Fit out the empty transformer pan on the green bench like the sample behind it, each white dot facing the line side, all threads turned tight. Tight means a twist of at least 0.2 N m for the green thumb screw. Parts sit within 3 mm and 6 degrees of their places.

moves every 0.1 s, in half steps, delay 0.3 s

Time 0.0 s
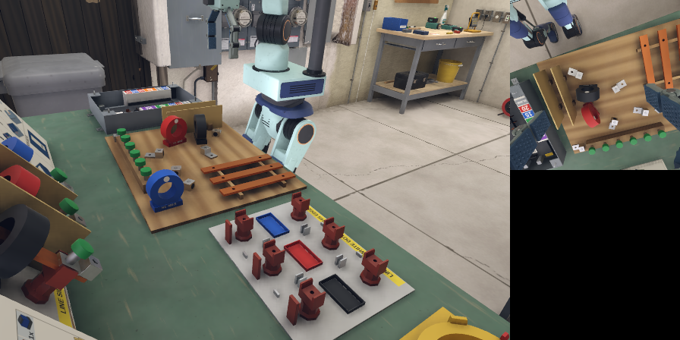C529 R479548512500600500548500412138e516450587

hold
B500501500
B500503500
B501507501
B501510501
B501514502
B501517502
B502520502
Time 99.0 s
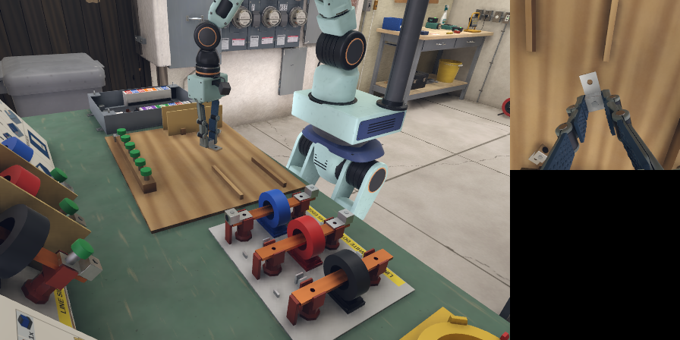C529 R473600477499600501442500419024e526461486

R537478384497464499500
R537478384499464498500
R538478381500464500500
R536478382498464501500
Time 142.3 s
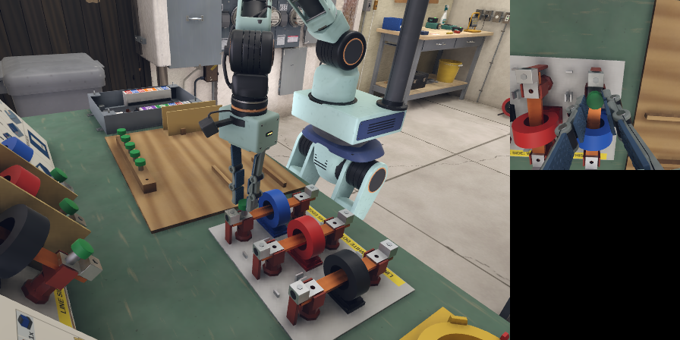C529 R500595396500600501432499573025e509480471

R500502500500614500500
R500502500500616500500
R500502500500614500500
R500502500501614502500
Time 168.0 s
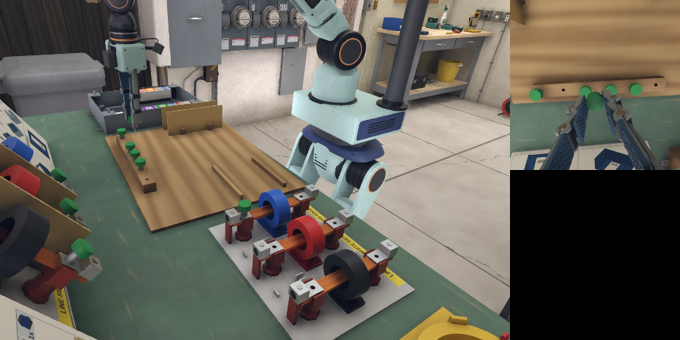C529 R426582469499600500572501430025e503477489

R572496416499424498500
R570498417499424498500
R570498417500424500500
R570496417500424500500
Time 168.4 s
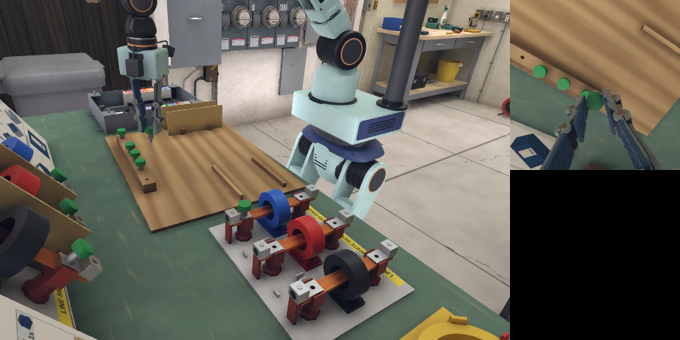C529 R441581450499600500598501481025e511471486

R572496416499424498500
R570498417499424498500
R570498417499424498500
R570498417500424500500
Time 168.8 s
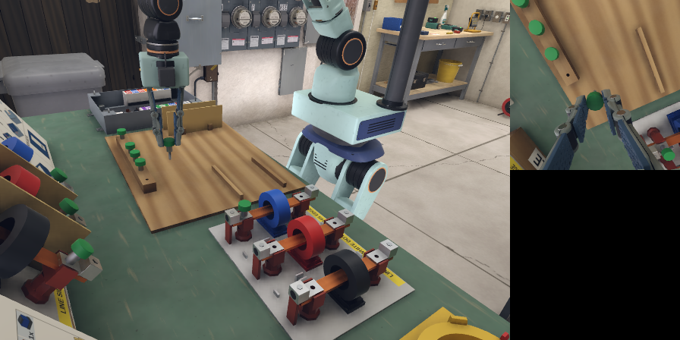C529 R457581432499600500592501538025e515469483

R572498416500424500500
R570498417500426500500
R570496417497426499500
R570498417497424499500
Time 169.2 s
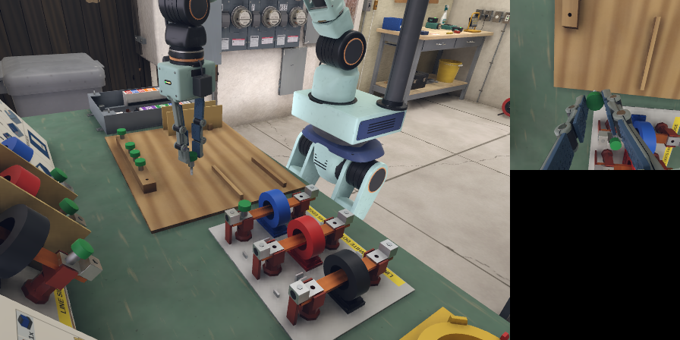C529 R472580414500600500557500582025e517469479

R570496417500424500500
R572498416500424500500
R572498416497424499500
R570498417497424499500
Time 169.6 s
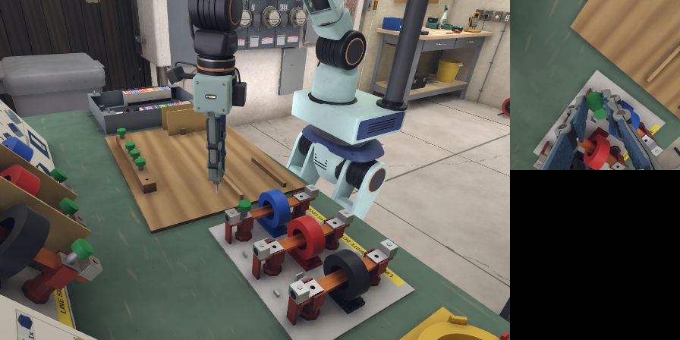C529 R488580396500600500503500600025e518472472

R570496417500424500500
R570496417500424500500
R570498417498424501500
R570498417498424501500
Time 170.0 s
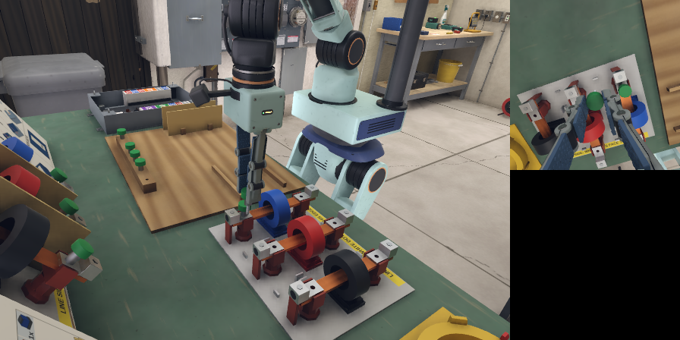C529 R503579378500600500449500586025e518479461

R569500418498426501500
R566506422497430499500
R549526440497446499500
R530546462498464501500
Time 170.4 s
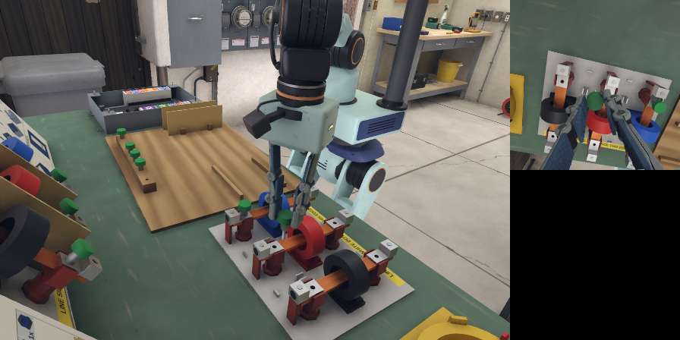C529 R519579361500600501410499544025e522490448

R515546479498480501500
R506534491
R502520499
R500512500
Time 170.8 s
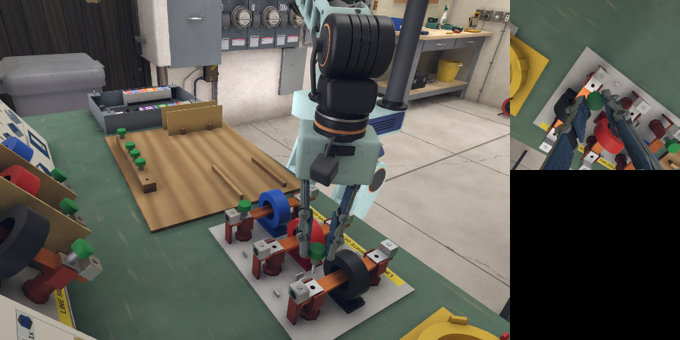C529 R528586349499600501400499510025e528501437

R498504501
hold
hold
R500500500
